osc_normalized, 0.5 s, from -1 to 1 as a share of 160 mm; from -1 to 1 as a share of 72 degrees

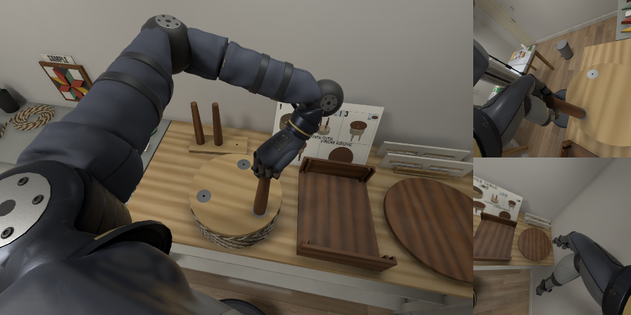R 441 -304 1451, 0 0 -100, 100 0 0, 96, tips 15 -12 123, 21 106 124, 4 106 125, -13 107 122, -28 104 102. L 418 182 1170, 1 0 -100, 93 -36 0, 13, tips 14 -27 124, 15 -66 126, 7 -45 63, -10 -43 56, -22 -42 51. Base. Head 37 52. Camera 109 44 1643, 50 38 -78, 60 -80 0

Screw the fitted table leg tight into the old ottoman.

[0.000, 0.000, 0.000, 0.000, 0.000, 0.000, -1.00, 0.000, 0.000, 0.000, 0.000, 0.000, 0.000, 0.000, 0.000, 0.000, 0.000, 0.000, 0.000, 0.000, 0.000, 0.000, -0.001, -0.002, 0.000, 0.003, -0.004, 0.688, 0.57, -0.003, 0.030, 0.001, -0.003, -0.032, -0.001, -0.003, 0.001, 0.041, 0.002, 0.008, 0.036, 0.001, 0.011, 0.030, 0.000, 0.000, 0.000, 0.000, 0.000]
